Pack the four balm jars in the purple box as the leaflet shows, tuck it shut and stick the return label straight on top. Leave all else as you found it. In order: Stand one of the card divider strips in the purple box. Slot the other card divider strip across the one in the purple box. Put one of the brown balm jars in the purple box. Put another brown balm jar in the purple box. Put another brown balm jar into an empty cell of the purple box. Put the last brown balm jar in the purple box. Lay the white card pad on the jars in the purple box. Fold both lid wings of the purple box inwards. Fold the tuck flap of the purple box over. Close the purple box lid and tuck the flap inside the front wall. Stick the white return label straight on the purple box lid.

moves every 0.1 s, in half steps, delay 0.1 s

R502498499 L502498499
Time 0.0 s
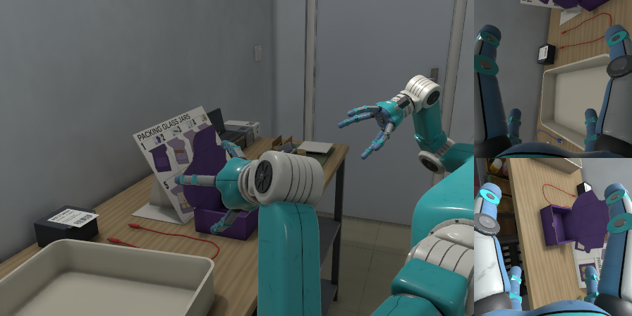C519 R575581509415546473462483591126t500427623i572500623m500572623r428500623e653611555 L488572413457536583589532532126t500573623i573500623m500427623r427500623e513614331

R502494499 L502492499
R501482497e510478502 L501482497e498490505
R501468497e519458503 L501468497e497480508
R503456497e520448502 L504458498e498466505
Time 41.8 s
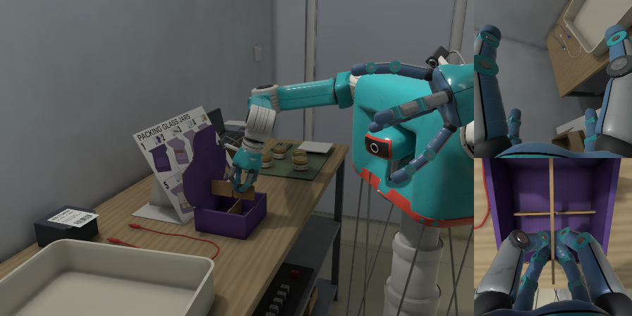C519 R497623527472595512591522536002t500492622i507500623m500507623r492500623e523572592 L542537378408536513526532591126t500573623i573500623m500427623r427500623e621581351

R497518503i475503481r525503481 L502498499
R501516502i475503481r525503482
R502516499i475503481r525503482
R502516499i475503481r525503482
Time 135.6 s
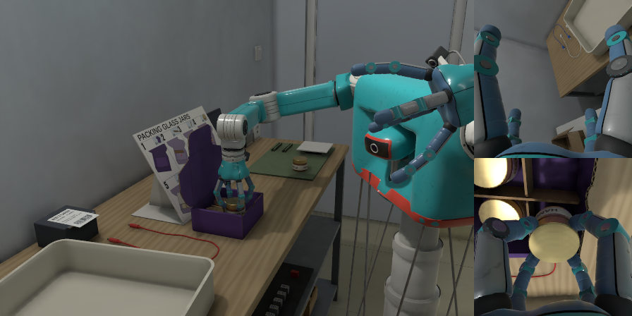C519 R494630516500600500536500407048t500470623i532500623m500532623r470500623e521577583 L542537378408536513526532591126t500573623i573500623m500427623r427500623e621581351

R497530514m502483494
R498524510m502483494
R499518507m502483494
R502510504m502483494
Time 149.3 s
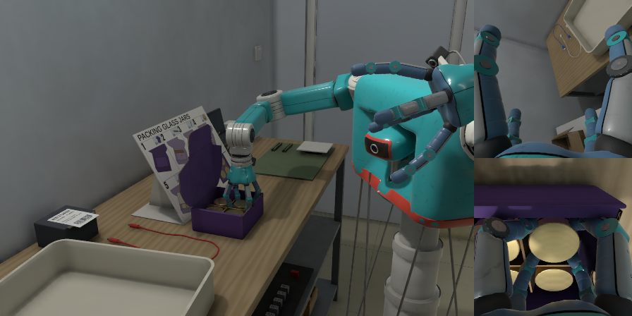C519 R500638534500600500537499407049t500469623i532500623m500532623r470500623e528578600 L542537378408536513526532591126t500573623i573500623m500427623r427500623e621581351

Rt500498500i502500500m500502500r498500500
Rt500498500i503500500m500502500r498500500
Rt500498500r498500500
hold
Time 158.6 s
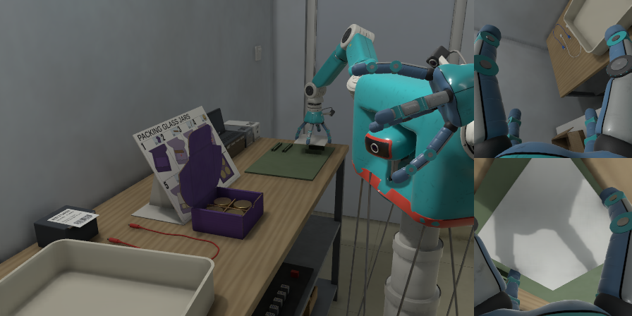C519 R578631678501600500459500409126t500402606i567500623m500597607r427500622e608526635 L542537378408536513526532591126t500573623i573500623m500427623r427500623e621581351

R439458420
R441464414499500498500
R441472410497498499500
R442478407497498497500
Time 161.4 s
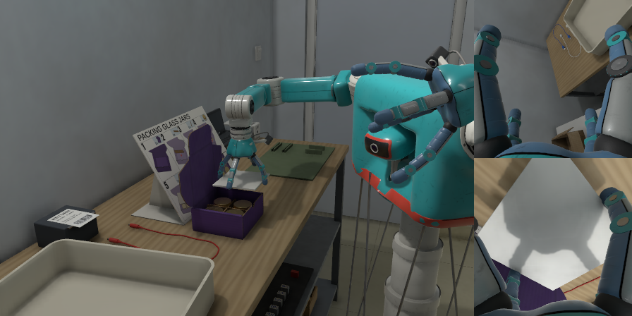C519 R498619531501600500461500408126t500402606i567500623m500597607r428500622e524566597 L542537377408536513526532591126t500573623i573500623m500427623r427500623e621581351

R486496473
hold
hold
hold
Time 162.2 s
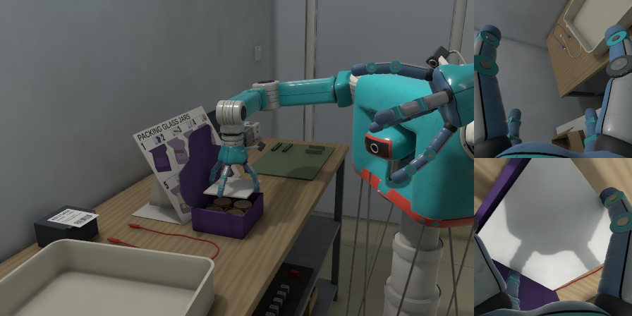C519 R493623528502600499460500408126t500402606i567500623m500597607r428500622e523569593 L542537378408536513526532591126t500573623i573500623m500427623r427500623e621581351

R485524506495500489500
R488524507497500493500
R493524505498500494500
R494522502498500496500
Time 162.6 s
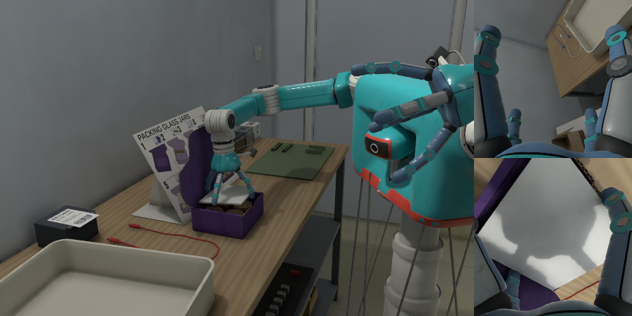C519 R490629529510599496460500408126t500402606i568500623m500597607r428500622e523573592 L542537378408536513526532591126t500573623i573500623m500427623r427500623e621581351

R494520502498500496500
R497520503498500496500
R499512503
Rr506500502
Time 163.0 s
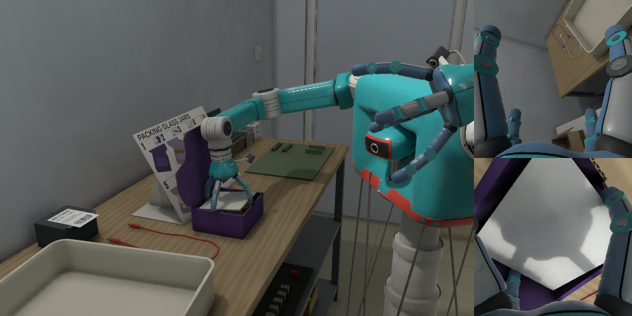C519 R489633530513599495460500408126t500402606i568500623m500597607r428500622e524575592 L542537377408536513526532591126t500573623i573500623m500427623r427500623e621581351

Ri491500502
hold
R499498503i500500501r497500499
Ri500500501r496500498
Ri499500500r494500497
Rr493500496
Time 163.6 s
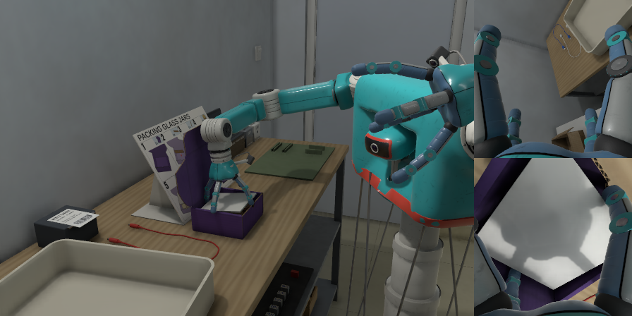C519 R489634530512599495460500408126t500402606i570500623m500597607r427500622e524575592 L542537377408536513526532591126t500573623i573500623m500427623r427500623e621581351

Rr492500496
hold
Rr495500498
Rr497500499
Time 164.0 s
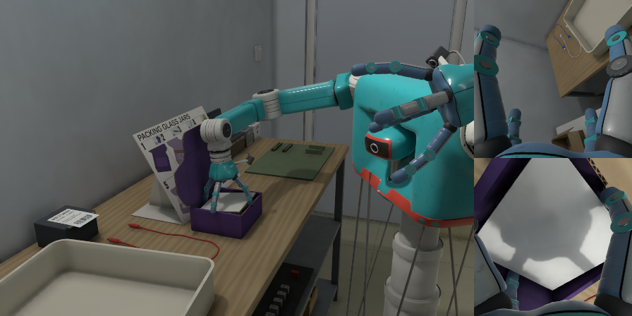C519 R489634530513599495460500408126t500402606i568500623m500597607r424500620e524575592 L542537378408536513526532591126t500573623i573500623m500427623r427500623e621581351

Rr499500500
Rr501500501
Rr502500501
Rr502500501
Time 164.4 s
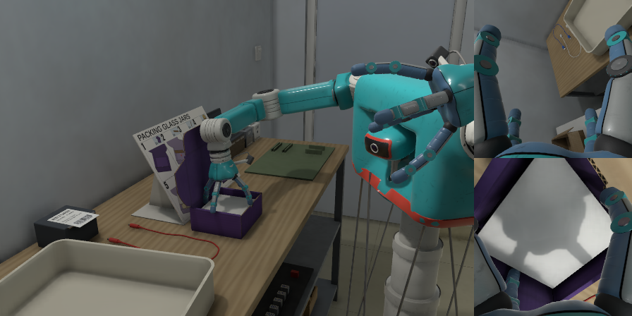C519 R489634530513599495460500408126t500402606i568500623m500597607r426500622e524575592 L542537378408536513526532591126t500573623i573500623m500427623r427500623e621581351

Rr502500501
Rr502500500
R502498499
Rr500500499
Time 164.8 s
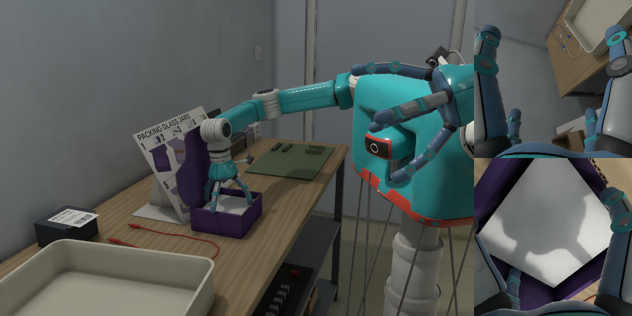C519 R489634530513599495460500408126t500402606i568500623m500597607r429500622e524575592 L542537378408536513526532591126t500573623i573500623m500427623r427500623e621581351

Rr497500499
hold
R502484499r495500498
R503468497r494500498e496480502
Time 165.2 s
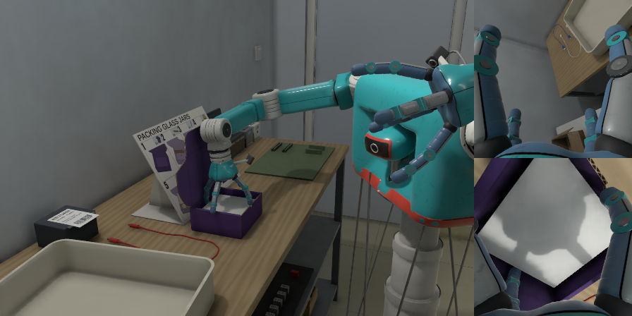C519 R489633530513599495460500408126t500402606i568500623m500597607r427500621e523575592 L542537378408536513526532591126t500573623i573500623m500427623r427500623e621581351

R508456494e497476503
R515456494r497500499e497476503
R512468497r501500501e500486504
Rr503500502e501498502
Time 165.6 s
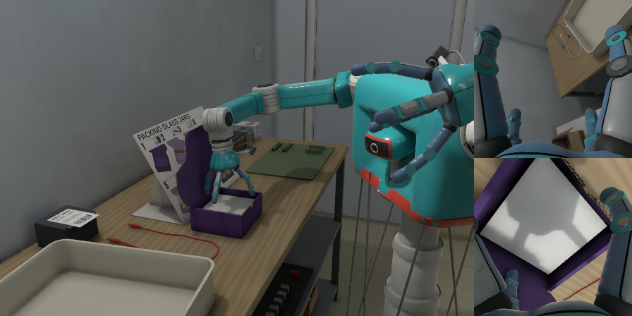C519 R491625529512599495460500408126t500402606i568500623m500597607r422500620e523570593 L542537378408536513526532591126t500573623i573500623m500427623r427500623e621581351

hold
hold
Rt500501501i495500500m500498502r503500502
Rt500511509i485500502m500487510r508500502
Rt500523517i482500503m500484512r520500506
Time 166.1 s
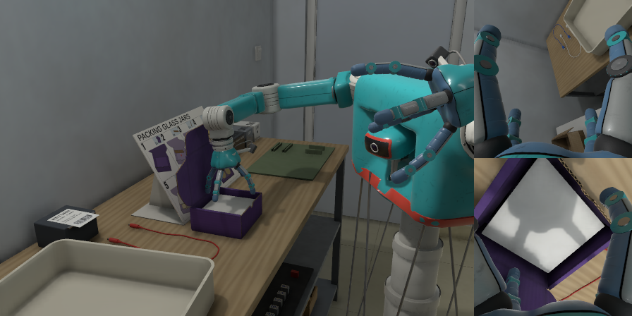C519 R491625529513599495460500408126t500403606i565500623m500597608r426500622e523570593 L542537378408536513526532591126t500573623i573500623m500427623r427500623e621581351

Rt500519513i483500502m500484511r521500505
Rt500525513i487500500m500489507r521500504
Rt500532511r521500502
Rt500532508i494500498r520500500
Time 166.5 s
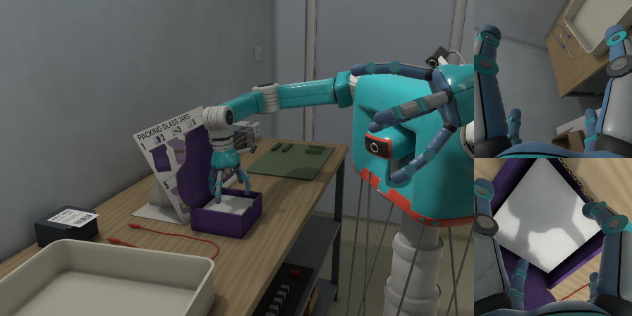C519 R491625529513599495460500408126t500430624i546500625m500580620r449500628e523570593 L542537378408536513526532591126t500573623i573500623m500427623r427500623e621581351

Rt500533504i495500498m500499500r518500500
Rt500533499r516500499
Rt500533494r515500499
Rt500527493r515500498
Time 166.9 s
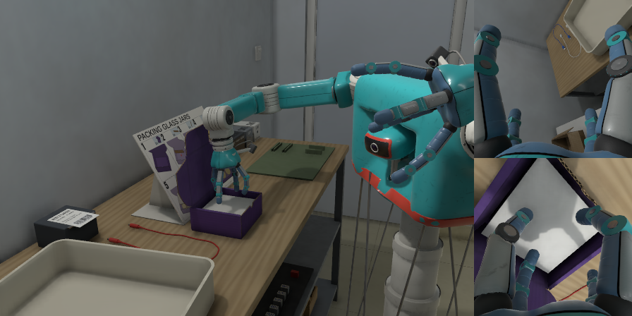C519 R491625529513599495460500408092t500472630i540500623m500578621r470500628e523570593 L542537378408536513526532591126t500573623i573500623m500427623r427500623e621581351

Rr514500497
R504494498r514500497
R513474490t500502499r513500497
R525450478
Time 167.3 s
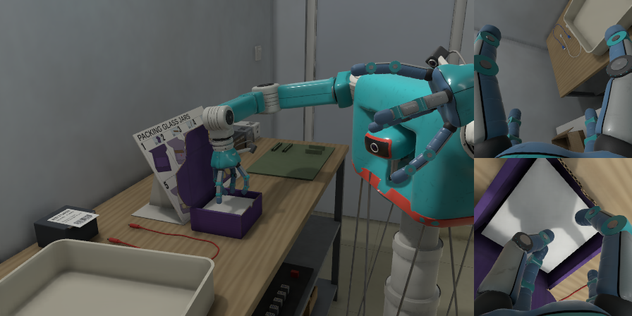C519 R492624528513599495460500408071t500493624i540500623m500578620r486500625e523569592 L542537378408536513526532591126t500573623i573500623m500427623r427500623e621581351

R534436472
R537432471
R533438475499500498500
R526450480
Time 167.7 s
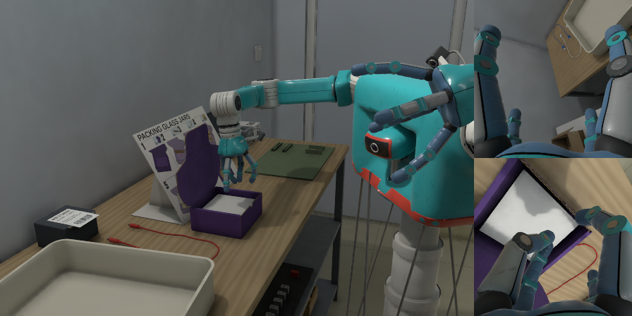C519 R499611522512599495460500408071t500493623i540500623m500578620r491500625e521564590 L542537378408536513526532591126t500573623i573500623m500427623r427500623e621581351

R514470487
hold
R502498499
hold
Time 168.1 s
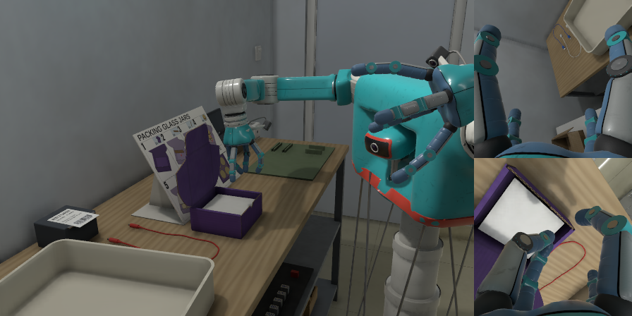C519 R501606520513599494460500408071t500493623i540500623m500578620r491500625e521562589 L542537378408536513526532591126t500573623i573500623m500427623r427500623e621581351

B500500499
B501500493
B503500481
R502498504 B506499467
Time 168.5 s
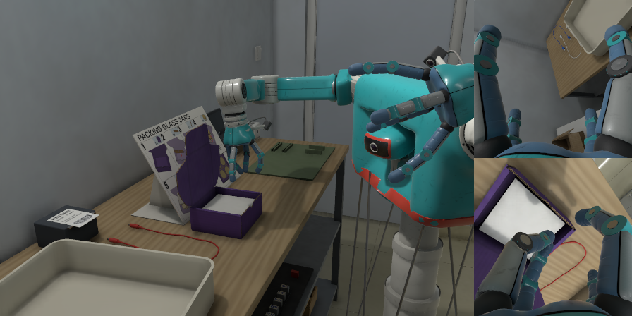C519 R501606522513599494458500409071t500493623i540500623m500578620r491500625e523562591 L538537379408536516528532590126t500573623i573500623m500427623r427500623e617581351

L499498503 B508498455
B509498447
L498498501 B510496440
B512494437
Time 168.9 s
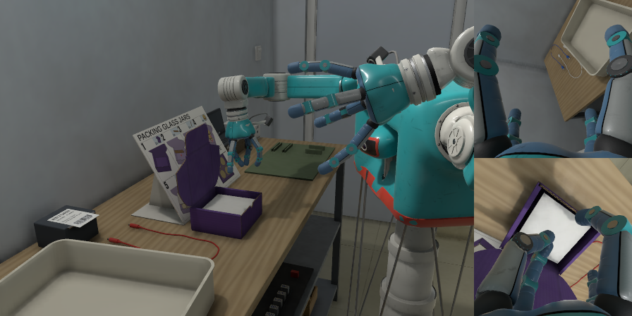C519 R503606541512599492443500418071t500493623i540500623m500578620r491500625e536562605 L514537393412536531543532584126t500573623i573500623m500427623r427500623e587581351

R499498503 B512493438
L497498503 B511491440
B510489442
B509486450
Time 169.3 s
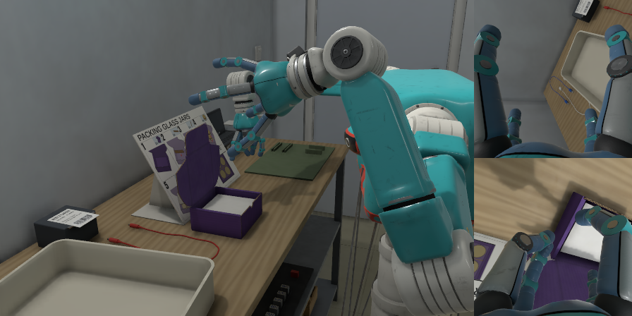C519 R509606563510599489425500433071t500493623i540500623m500578620r491500625e556562618 L486537417422536551561532572126t500573623i573500623m500427623r427500623e547580359

L500498500 B508484460
B506482470
R501498497 L503498497 B503481482
B501479490
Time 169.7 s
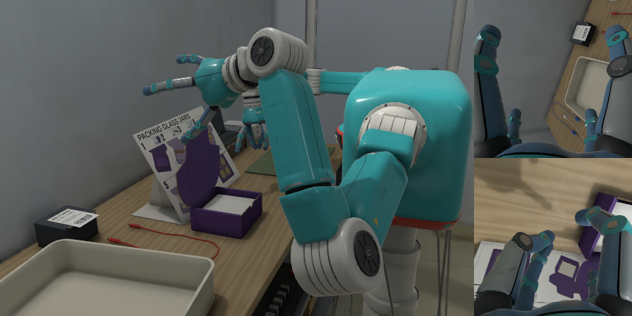C519 R513606575508599488418500443071t500493623i540500623m500578620r491500625e567562623 L472537433429536560570532564126t500573623i573500623m500427623r427500623e526581368

B499479494
L506496498
hold
hold
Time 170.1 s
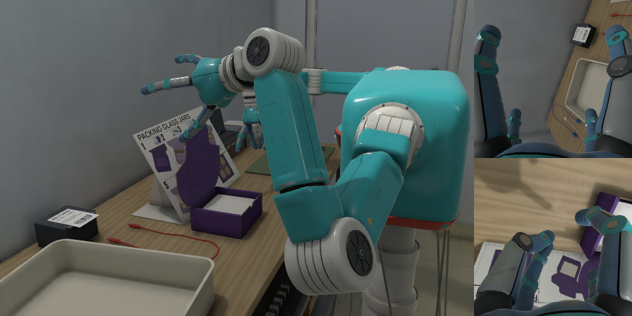C519 R514606575508599488417500444071t500493623i540500623m500578620r491500625e568562623 L472537433429536560570532563126t500573623i573500623m500427623r427500623e526581368

hold
hold
hold
hold
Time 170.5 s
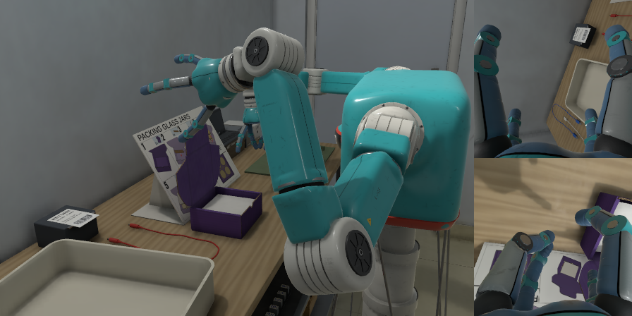C519 R514606576508599488417500444071t500493623i540500623m500578620r491500625e568562623 L472537434429536561571532563126t500573623i573500623m500427623r427500623e525581368

hold
hold
Lt500496500i498500499m500495497r502500499 B500500500
Lt500493502i491500502m500495498r509500502
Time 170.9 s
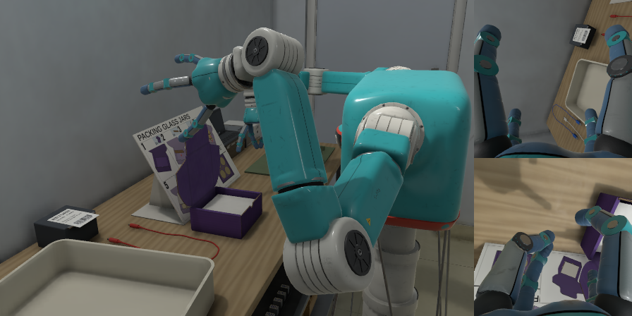C519 R514606576508599488417500444071t500493623i540500623m500578620r491500625e568562623 L472537434429536561571532563126t500572623i572500623m500427623r428500623e525581368

Lt500472506i485500504r521500505
Lt500467505i484500503m500498499r520500504
Lt500467503i486500502r521500503
Lt500467497i490500500r519500501
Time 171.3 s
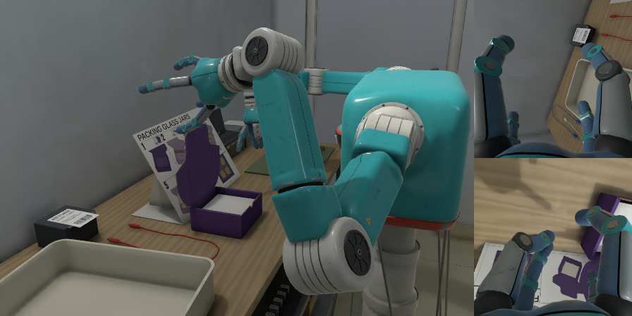C519 R514606576508599488417500444071t500493623i540500623m500578620r491500625e569562623 L472537434429536561571532563103t500539629i556500626m500423621r449500627e525581368

Lt500470495i492500500r517500501
Lt500476494i493500499r515500500
Lt500487496i493500498r515500499
Li494500498r515500499
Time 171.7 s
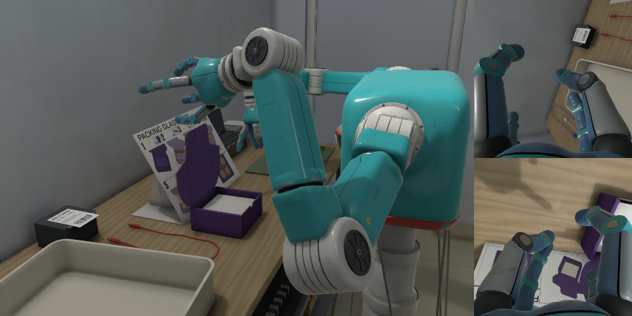C519 R515606576508599488417500444071t500493623i540500623m500578620r491500625e569562623 L472537434429536561571532563072t500508624i546500625m500422621r468500628e525581368

Li494500498r514500499
Lr513500498
Li497500499r514500497
Lr514500496
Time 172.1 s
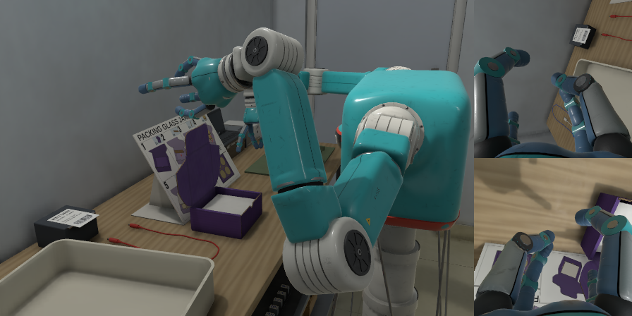C519 R515606576508599488417500444071t500493623i540500623m500578620r491500625e569562623 L472537434429536561571532563071t500507623i541500624m500422621r483500626e525581368

L504496498r510500497
hold
hold
L502496499
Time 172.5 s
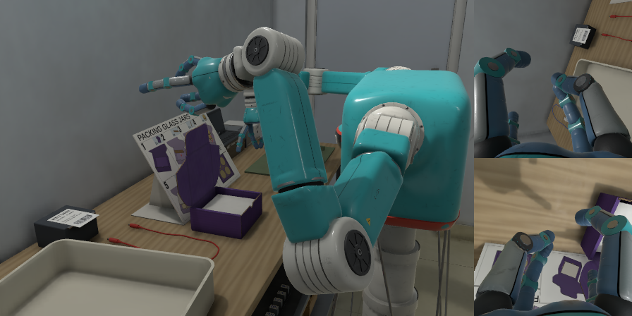C519 R515606576508599488417500444071t500493623i540500623m500578620r491500625e569562623 L472537434429536561571532563071t500507623i540500623m500422621r491500624e525581368

hold
hold
hold
L503498503502502499500
L505498511504506498500
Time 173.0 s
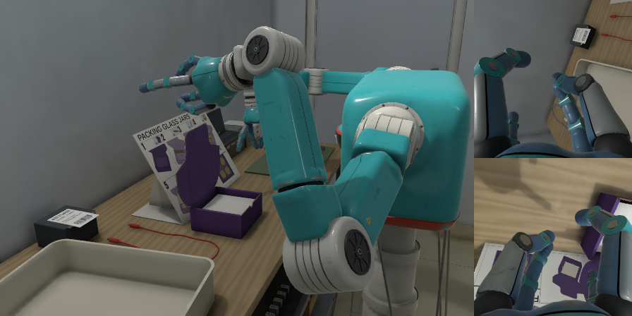C519 R515606576508599488417500444071t500493623i540500623m500578620r491500625e569562623 L472537434429536561571532563071t500507623i540500623m500422621r491500624e525581368

L509498520507512497500
L511496526510516493500e498504501
L514496533514520492500e500504500
L517494540518522490500e495506504
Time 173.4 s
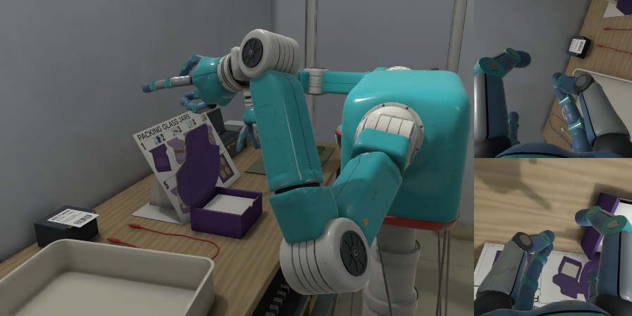C519 R514606576508599488417500444071t500493623i540500623m500578620r491500625e569562623 L474537439437535570578526557071t500507623i540500623m500422621r491500624e524581369

L524490544521526489500e491508508
L527484547526530484500e491508508
L530480548530534483500e491508508
L533474547532536479500e489510509
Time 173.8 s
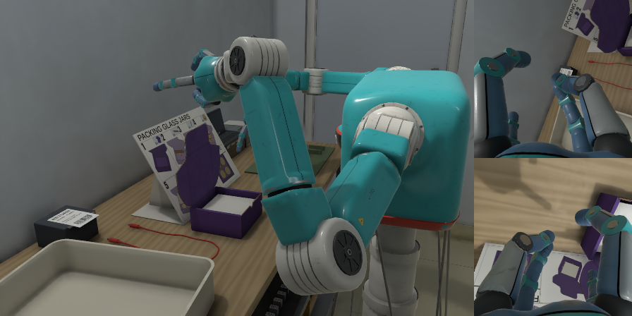C519 R514606576508599488417500444071t500493623i540500623m500578620r491500625e569562623 L480534449457526586590508543071t500507623i540500623m500422621r491500624e522582371

L536466543537536475500e488510512
L534458538542536471500e487510514
L531450530544536466500e488512512
L526444524548536460500e485512515
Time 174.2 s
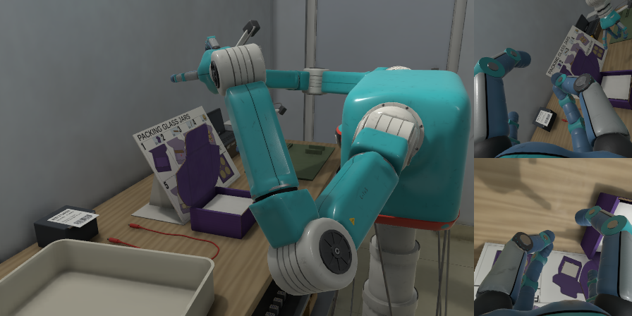C519 R514606576508599488417500444071t500493623i540500623m500578620r491500625e569562623 L487526459486504599597480515071t500507623i540500623m500422621r491500624e519584373

L515438515551536456500e484512518
L502434506551534452500e482512519
L486434497550532445500e482512519
L468438492549530437500e483512521
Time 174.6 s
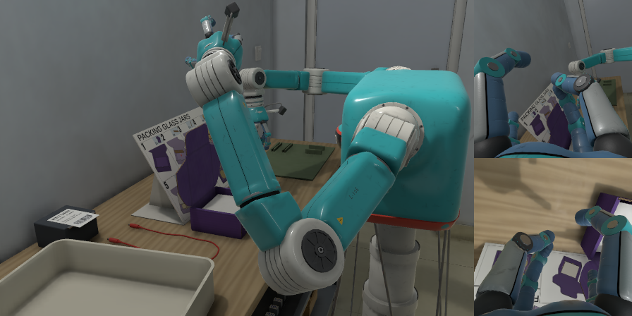C519 R515606576508599488417500444071t500493623i540500623m500578620r491500625e569562623 L490512461507468594582449476071t500507623i540500623m500422621r491500624e515586377

L447446488547528432500e483510521
L427458488544526426500e483510521
L409476491543524423500e482510523
L395496500539522418500e482510523
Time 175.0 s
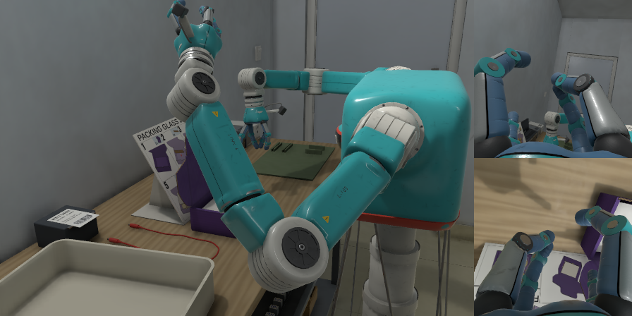C519 R514606576508599488417500444071t500493623i540500623m500578620r491500625e569562623 L475501459498435576540430441071t500507623i540500623m500422621r491500624e511588382

L385520511530520413500e482508523
L383542522525520411500e482508523
L386564534519520409500
L392588547512522408500
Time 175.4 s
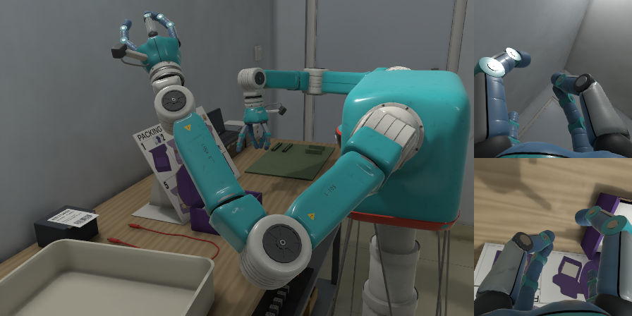C519 R514606576508599488417500444071t500493623i540500623m500578620r491500625e568562623 L449508462463433564483438424071t500507623i540500623m500422621r491500624e507589387

L405602557506520408500e482498523
L420614563499520407500e480494524
L441620565491518408500e478486520
L458622559486516412500e479476516
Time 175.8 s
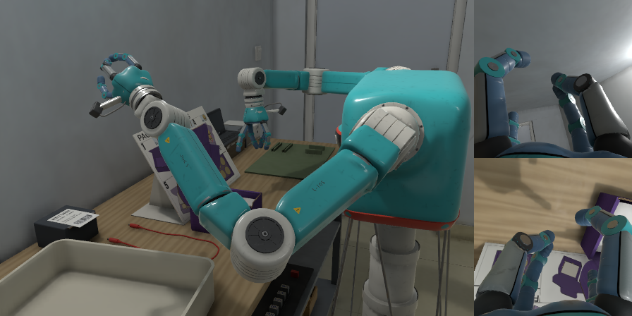C519 R514606576508599488417500444071t500493623i540500623m500578620r491500625e569562623 L428533475436468570437470429071t500507623i540500623m500422621r491500624e502588392

L477618552481516415500e478468514
L499612542478516418500e478466514
L519604533477518423500e481468512
L534592524475518428500e481464512
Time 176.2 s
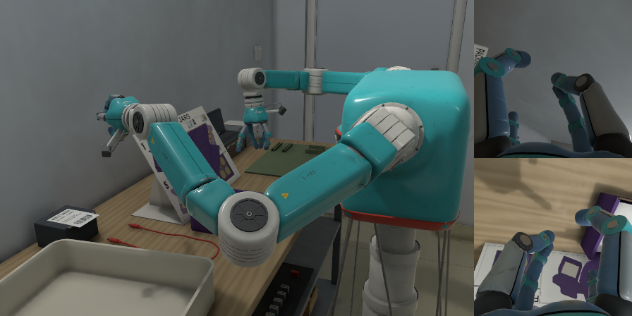C519 R514606576508599488417500444071t500493623i540500623m500578620r491500625e569562623 L424561486441520578421508439071t500507623i540500623m500422621r491500624e498581395

L546578515475518432500e483466512
L553564507475518437500e487470510
L559548501477518442500e486470513
L560536493480518448500e491476508
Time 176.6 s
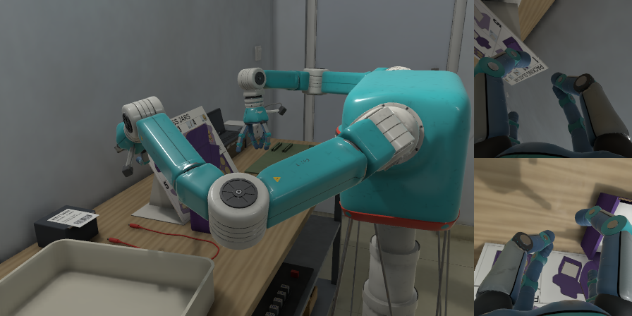C519 R514606576508599488417500444071t500493623i540500623m500578620r491500625e569562623 L435579489472557577425537445071t500507623i540500623m500422621r491500624e495574398

L559526490482518453500e491476508
L554514488484516459500e492478508
L548506486485514465500e492478508
L544502485487514471500e492480508
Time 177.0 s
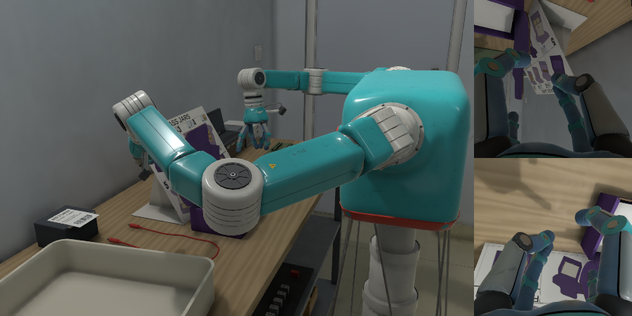C519 R514606576508599488417500444071t500493623i540500623m500578620r491500625e569562623 L448584487503571571434554448071t500507623i540500623m500422621r491500624e493569399

L539498485491512474500e497490503
L532494488493510479500e497490503
L524494490494508485500e497490503
L518494492495506489500e497492503
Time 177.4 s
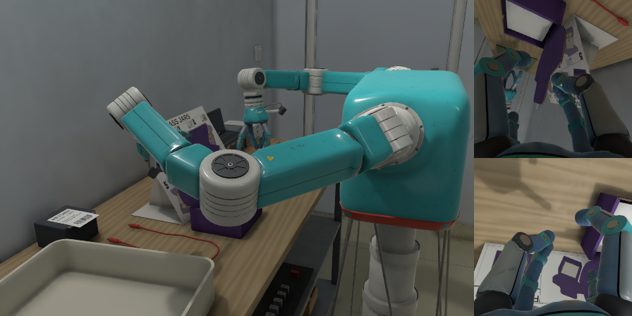C519 R514606576508599488417500444071t500493623i540500623m500578620r491500625e568562623 L456584484522573565440562450071t500507623i540500623m500422621r491500624e492567400

L511494495499504492500
hold
L502498499500500500500
hold
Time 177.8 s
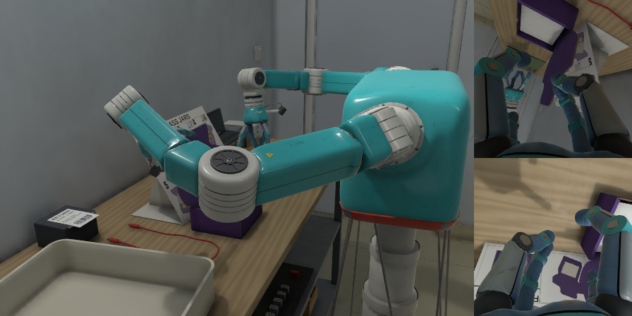C519 R514606576508599488417500444071t500493623i540500623m500578620r491500625e568562623 L458584483527573563442565450071t500507623i540500623m500422621r491500624e492566400

hold
R491496500494490507500 L500506504
R481496502487480514500 L496514511
R474498505481472521500 L494520516
